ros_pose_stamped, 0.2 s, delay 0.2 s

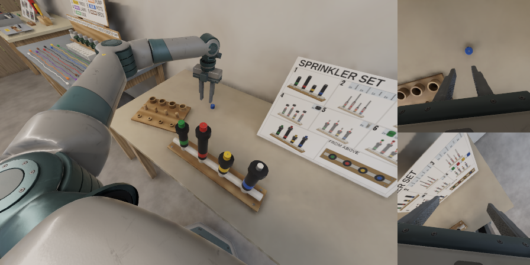R 603 -347 418, 0 0 -100, -83 -55 0, 128. L 703 306 86, 0 0 -100, 0 -100 0, 42. Base. Camera 124 37 572, 56 31 -77, 48 -88 0
right_pose: {position: {x: 0.6034, y: -0.3470, z: 0.4181}, orientation: {x: -0.881, y: 0.472, z: -0.001, w: 0.000}}
right_gripper: {position: 0.1280}
left_pose: {position: {x: 0.7032, y: 0.3056, z: 0.0864}, orientation: {x: 1.000, y: 0.002, z: -0.001, w: 0.001}}
left_gripper: {position: 0.0418}
base: {forward: 0.0000, left: 0.0000, turn_left: 0.000}

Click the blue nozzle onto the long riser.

right_pose: {position: {x: 0.6036, y: -0.3475, z: 0.4179}, orientation: {x: -0.881, y: 0.472, z: -0.002, w: 0.001}}
left_pose: {position: {x: 0.7453, y: 0.2833, z: 0.0547}, orientation: {x: 1.000, y: 0.002, z: -0.002, w: 0.001}}
left_gripper: {position: 0.0478}
base: {forward: 0.0001, left: 0.0000, turn_left: 0.000}
